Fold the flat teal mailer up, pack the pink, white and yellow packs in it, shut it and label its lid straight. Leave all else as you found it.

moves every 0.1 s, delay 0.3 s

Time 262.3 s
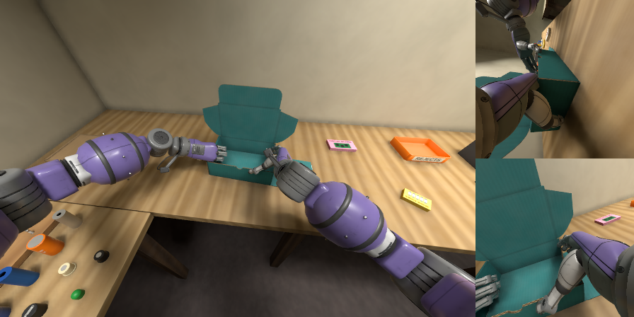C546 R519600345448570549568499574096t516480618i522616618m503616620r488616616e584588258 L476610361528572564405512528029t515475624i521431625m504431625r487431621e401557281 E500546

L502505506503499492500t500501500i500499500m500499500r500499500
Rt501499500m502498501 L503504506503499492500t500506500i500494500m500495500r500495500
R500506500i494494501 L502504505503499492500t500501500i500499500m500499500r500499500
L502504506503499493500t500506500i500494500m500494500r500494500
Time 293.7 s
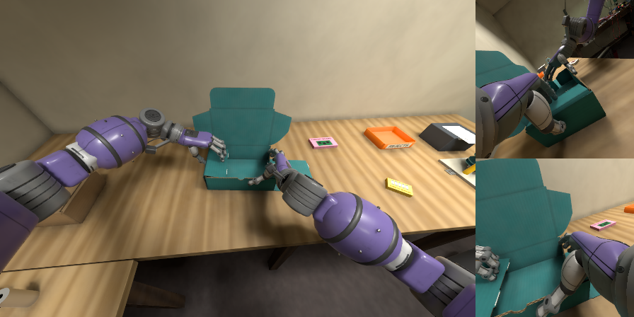C546 R516602338443570543555493583096t514475615i523622614m504621616r488617615e589586253 L476601346539592499408539502050t515486624i521421626m504421626r487421621e406557284 E500546

Rm500499501r500498501 L502502500
Rt501500500
Rm500499501r500499501
hold
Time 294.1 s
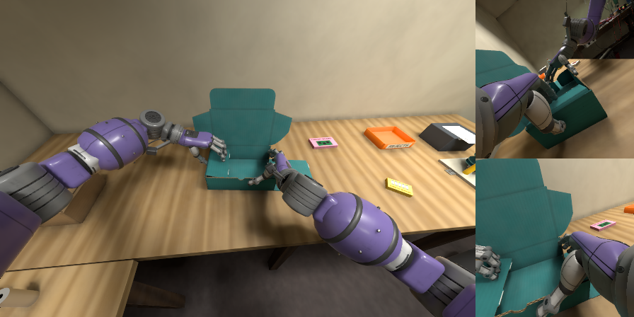C546 R516602338443570543555493583096t514475616i523621615m504620617r488615617e589586253 L476601346541591499409541502050t515485624i521421626m504421626r487421621e407558284 E500546

Ri498497502r500499501
R500503500
R500504500
hold
Lt500498501
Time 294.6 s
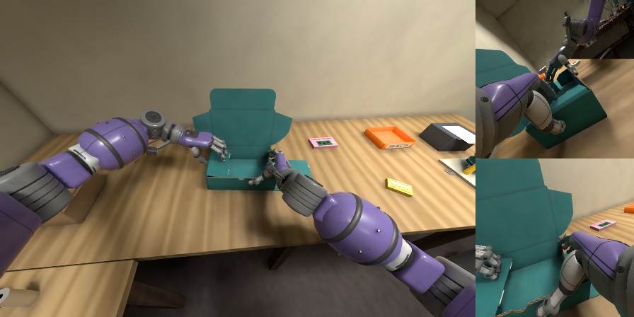C546 R516602338443570543555493583096t515475616i523620616m504619617r488614618e589586253 L477601346541591499409541502050t515485624i521421626m504421626r487421621e407558284 E500546

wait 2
L502502501500500507500
L504503502500500514500i500501500m500501500r500502501
L505503503500500518500r500501501e505480511
L504504503500500518500t500499500i500503500m500503500r500502500
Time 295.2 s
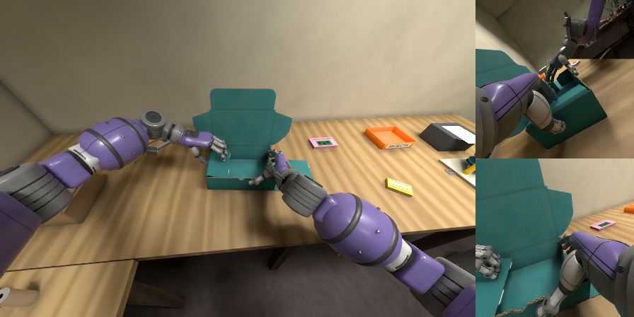C546 R516602338443570544555492583096t515475616i523620616m504619618r488613618e589587253 L477601346541591499409541502050t515486625i521421626m504421626r487421621e407558284 E500546

L502504503501500518500t500490498i500505499m500503499r500505500
L502505503501500518500t501480496i500511498m500505499
L502505503500500518500t502470492i499516497m500508498
R500502501499500500500 L502504503501500516500t503472491i499515496
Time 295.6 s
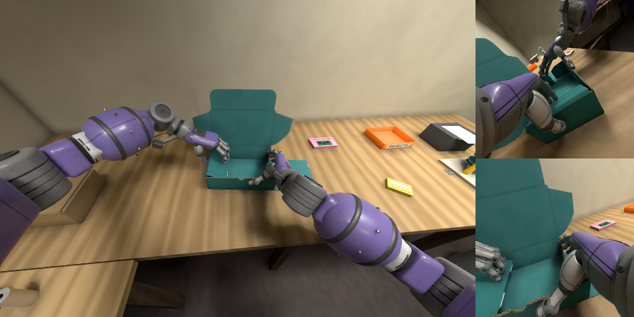C546 R516602338443570544555493583096t515475616i523619616m503619618r488613618e589587253 L477602347520598499402520502048t515485625i521422626m504422626r487422622e409551288 E500546

L500503502506500509500t502479493i500512497m500505499
L499502500511501501500t502480493i500516495m500509498r500505500
L497502499514501497500i500515496m500509499r500509500
L497502499515501495500t501485495i499513496m500508499r500509500e477501485
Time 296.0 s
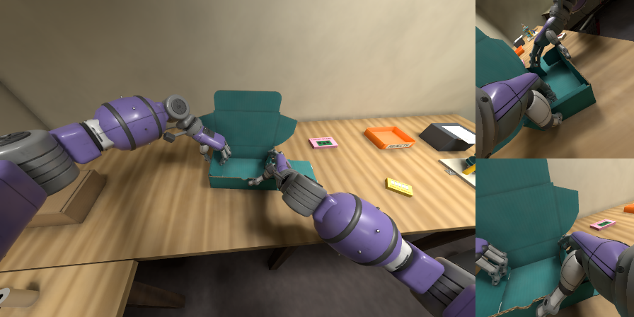C546 R516602338444570543555493583096t515475616i523620616m503620617r488613618e589586253 L476605348495600500400495502018t516466621i520435623m504430624r487427622e413546292 E500546

Rm501498501 L496502499515502495500t502484494i499516495m501507499r500508500
Rt500499500i498499500m501500500r500502499 L495503499515502496500t502483493i499517494m501507498r500506500
Rt500496497i498502497m501503497r500511492 L495505498515502496500t502482492i500518493m500508497
Rt500498499i498500499m501501499r500505496 L494506498515501496500t503481492i499519493m500509497r501507497
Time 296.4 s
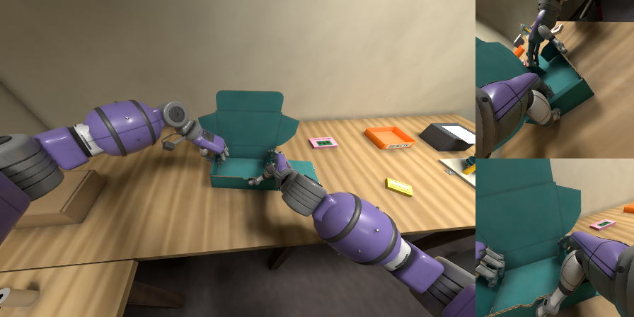C546 R516602339444570543555493583096t515475616i523620616m503620617r488613618e589587253 L476606349496598518400496502005t516459620i521440623m504438623r487435622e407546288 E500546

Rt500497498i498502498m501503498r500507495 L493507498515501497500r501507497
Rm502503498 L493509498514501497500i499518493
Ri498502499 L494510497514502497500t504478491m500508496r500504499
Ri498501499 L493511497514501496500
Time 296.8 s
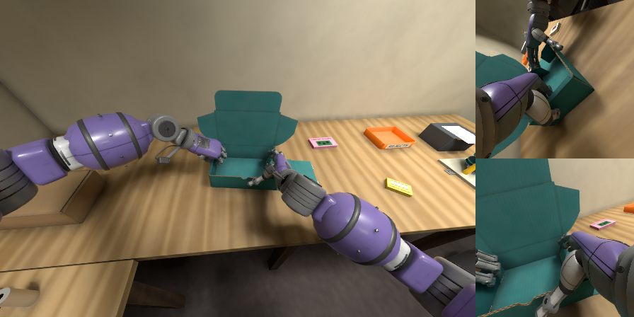C546 R516603338444570543555493583096t515472614i523622614m503622615r488620613e589587253 L475606349503592538400501504004t515459621i521441624m504440624r487439622e399548282 E500546

L493512497514501497500
Ri498500500 L493513497513501497500
Ri497499500m501499500 L494512498509501499500t505480491m501509495r501506498
hold
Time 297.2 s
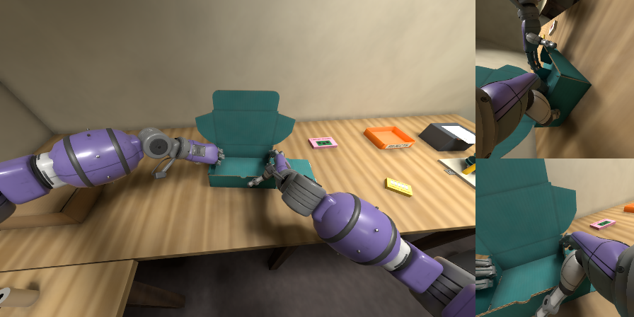C546 R516603339443570543555493583096t515470613i522624612m504625613r488624611e589587253 L473606349509582557400506507003t514459621i522442624m504441624r487440622e393551276 E500546

Ri497499501m501498501 Lt505477488i498516493m501507497
hold
Ri498499501
hold
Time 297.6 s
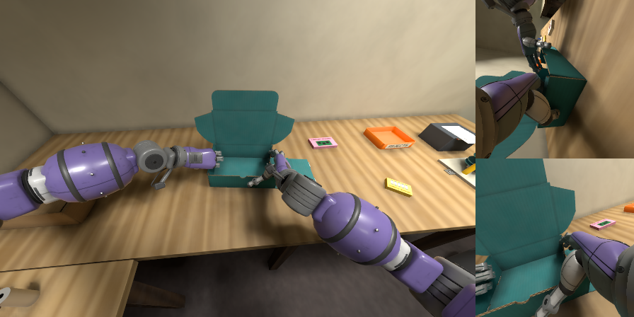C546 R516603339443570543555493583096t515470613i521624613m504625613r488624611e589587253 L473606349512573567401508509003t513458621i520441624m504440624r488440622e391553272 E500546

Rm502498501
R499500501i498498500
R500499503m502497502
R500499505
R501499507
R501501507i497501500
R501502506
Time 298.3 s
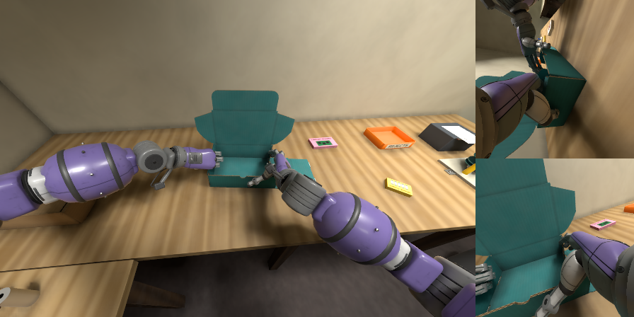C546 R516602339444571543555493583096t515470613i521622613m504623614r488624611e589586253 L473606349512573567401508509003t513458621i520441624m504440624r488439622e391553272 E500546

R500504504i497502499m501500500
R500505503i497503499
Ri497503498
R500504502i497503498 Lt506478489m500509496
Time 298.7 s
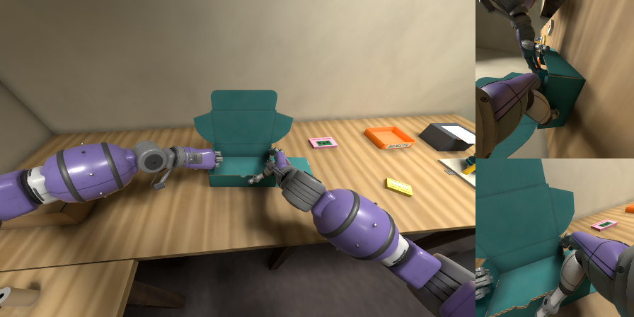C546 R517602341444570543555493583096t515470613i521620614m504622615r488624611e589586254 L472607349512573567401508509003t513458621i520441624m504440624r488440622e391553272 E500546

Ri497503498
Ri496504498
Lt506481492i501515495m501507497
L500505500498500501500t505488496i501511497m501505498r500505498
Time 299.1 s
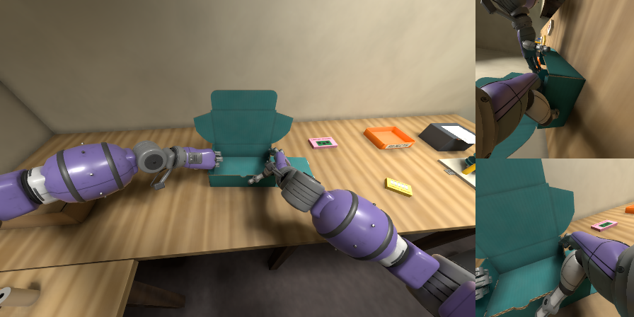C546 R517603341444570544555492583096t515470613i522621614m504623614r488624611e589587254 L472607349512573567401508509003t513458621i520441624m503440624r488440622e391553272 E500546

Ri496504497 L503503500498501501500t504493498i501508498m501503499r500504498
L503504501t504495499i500505498r500503499
Rm502498501 L502507503t503497499i500503499m500501499r500501500
L501509504t502498500i500501500m500499500
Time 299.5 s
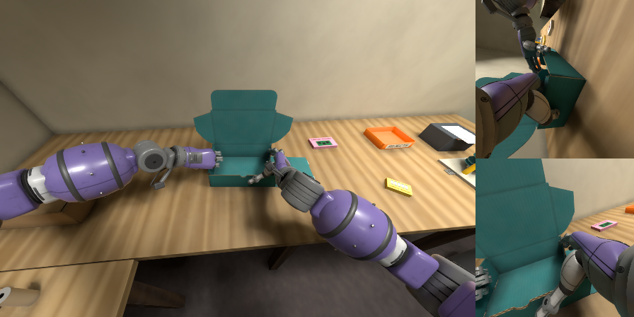C546 R517603341444570544555492583096t515470613i522622614m504624614r488624611e589587254 L473606349512574567401508509004t513460622i521441625m504440624r487440622e391553272 E500546

Rm502496502 L501510506t502499500
Ri495502498 L501510506t501498500m500501501
L500509505500500500500t500496499
Rm502495502 L500507503t500497499e503500503
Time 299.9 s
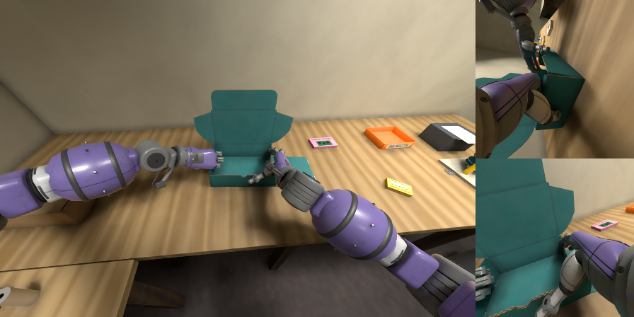C546 R517603341444570544555492583096t515470613i522624613m504626613r488624611e589587254 L473608349512574566401508510007t514462623i521441625m504440624r487441622e392553273 E500546

L500506502r500502499
Rm502494503
Lt500497500r500501500
Rt500501500i494501499m503493503
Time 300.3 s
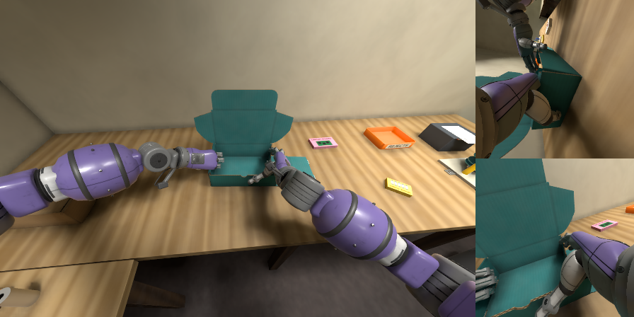C546 R517603342444570543555493583096t515470613i522624613m504626613r488624611e589587254 L474610351513574566401508510006t514463623i521441625m504441625r487441622e393554274 E500546

hold
Rm503492503 Lt500497499
R500502500499501501500t499501500
R498502501499503501500t499500500
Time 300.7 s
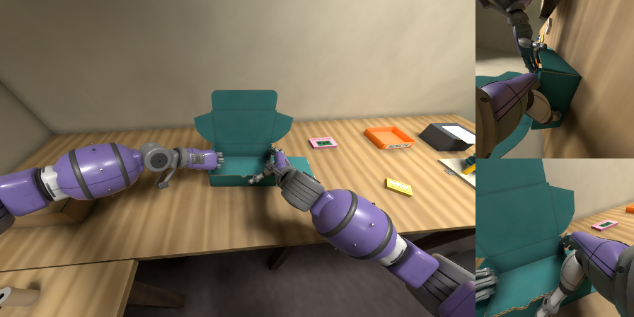C546 R517603342444570543555492583096t515470612i522623613m504625613r488624611e589587254 L474610351513574566401508510007t514463624i521441625m504441625r487442622e393554274 E500546

R497502502499505501500i494501499m503492504
R496502502499506501500m503491503
R496503502499506501500t500501500i493501498m503491503
R496503502499506500500t501502501
R496503501498506500500m503492503
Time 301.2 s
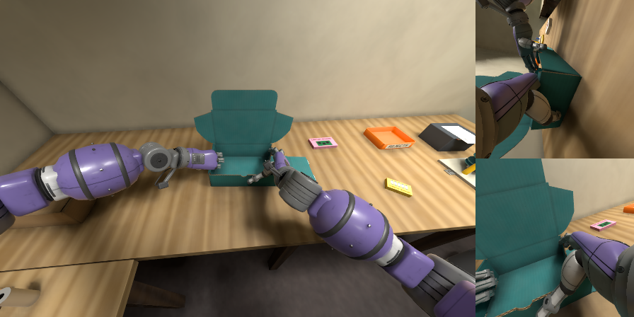C546 R516603342445570545558493581096t514470612i522623613m504625614r488624611e587588255 L474610351513574566401508510007t514463623i521441625m504441625r487442622e393554274 E500546

R496503501498505501500
R497503501499504501500t502501501
R498504501499503501500t504501500 Lt500496499
Ri492503498 L500504501
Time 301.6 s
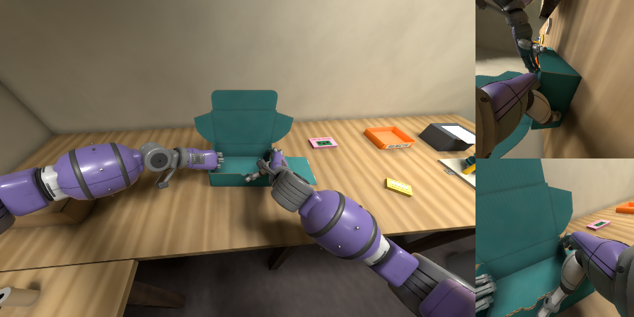C546 R515603343449570549563492577096t513470612i522622613m504624614r488624611e582590255 L474610351513574566401508510007t514463623i521441625m504441625r487442622e393554274 E500546

Rm503491503
Rt505502502 Lt501496499
Rt506502502
Rt506501501 L500505501
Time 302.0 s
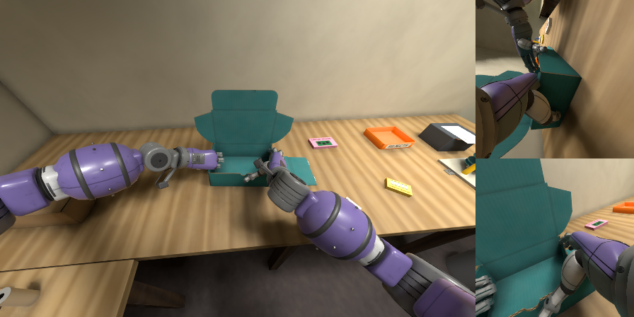C546 R515603343450570551565492575096t512468610i522622613m504624614r488624611e581591256 L474610351512574566401508510007t513463623i521442625m504441625r487442622e393554274 E500546

L500507501
Ri491503497 L500508501
Rt505501500 L499509500
Rt505500500m504490504 L499510500
Ri491504497 L499511500
L499511501
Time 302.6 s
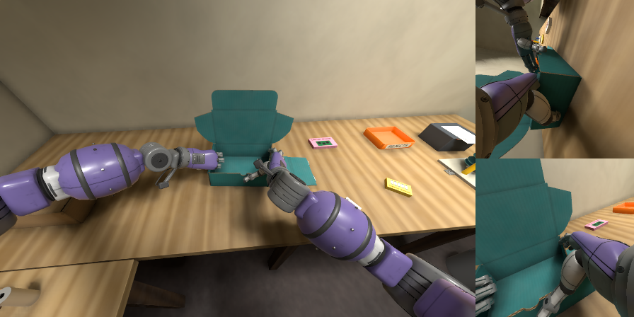C546 R515603343450570551565492575096t514467610i522622613m504624614r488624611e581591256 L474611351512574566401508510007t513464623i521442625m504441625r487442622e394554275 E500546

Lt503497500i499502500r501502499
Ri490504497
R499503502t504500500 Lt503496499
Lr500501500
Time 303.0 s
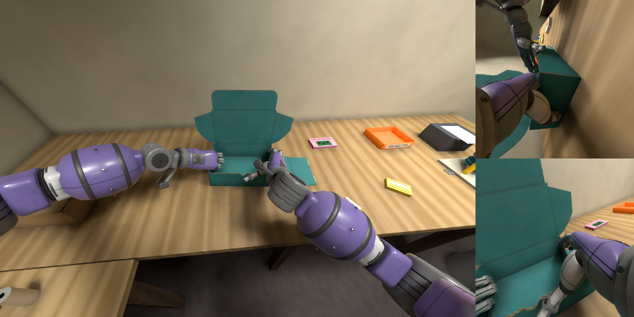C546 R515603343450570551565492575096t515466609i522622613m504624614r488624611e581591256 L474611351512574566401508509008t512464623i521442625m504441625r487442622e394554275 E500546

Rt503500500i490504496
hold
Lt502493498i500503499m500501499
Rt502501500m504489503 L499509500t503486495i500507497m500503498r500502499
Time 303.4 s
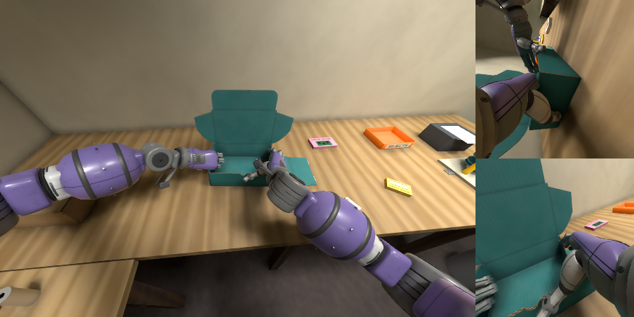C546 R515603343450570551565492575096t516465609i522622614m504624614r488624611e581591256 L474611351513575565401508509008t513465624i520442625m504441625r488443622e394554275 E500546

Ri489505495 L499508500t504477491i500511495m501505498r500504499
L499507500t505477490m501505498
Rt502502501 L500506500
Rm505489504 Lt504477491r501504498
Rt502502502 L500506500i499510496
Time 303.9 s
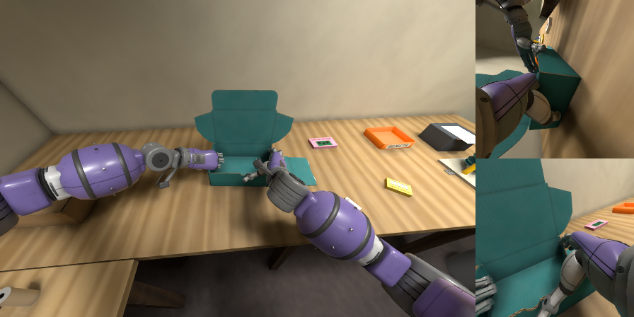C546 R515603343450570551565492575096t515464607i522622613m504624614r488624611e581591256 L474611351512575565401508509005t513464623i521444624m504443624r487444622e394554275 E500546

hold
Rt501502501i489506495 Lr500503499
hold
Ri488506495
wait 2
L500507500t504479492i500509497
L500509500
L500510500t504481492i499508497
Ri488506494m506488504 L500511500t504481493m500503499
L501512500i499507497
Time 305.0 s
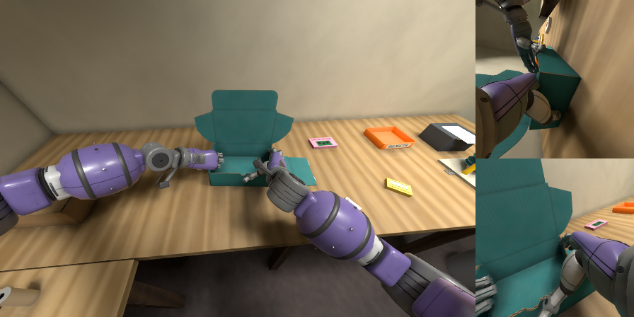C546 R515603343450570551565492575096t514464607i522622613m503624614r488624611e581591256 L474611351512575565401508509004t514463624i521444624m505444624r487444622e394554275 E500546

L501513500t504482493i500508497
hold
Rt501501501
Ri487507495
Rm506487504
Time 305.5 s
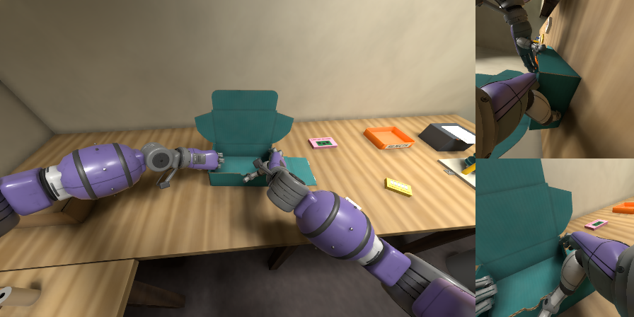C546 R515603343450570551565492575096t514464607i522622613m504624614r488624611e581591256 L474611351512575565401508509005t513464624i521445624m505444624r487444621e394555275 E500546

Ri487507494
hold
Lt503486495i500505498m500502499r500502499
Rt502501500 Lt501495499i500502500m500501500r500501500
Ri487507493 Lt500501500i500499500m500499500r500499500
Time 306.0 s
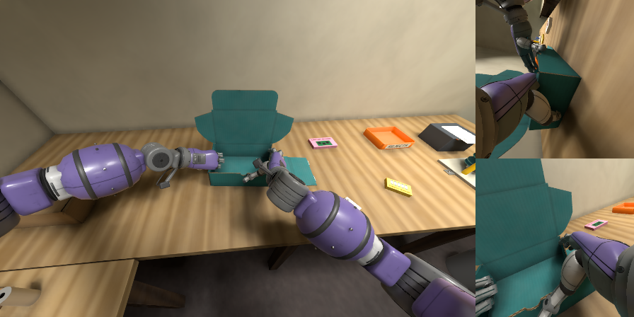C546 R515603343450570551566492575096t514465607i521622614m503624614r488624611e581591256 L474611351513575565401508509005t513464624i521445624m505444624r487444621e394555275 E500546

Rm507487504 Lt500501500i500499500m500498500r500498500
Rt502501501 Lt501501500i500498500m500497500r500497500
Lt501501500i500498500
hold
Lt501500499
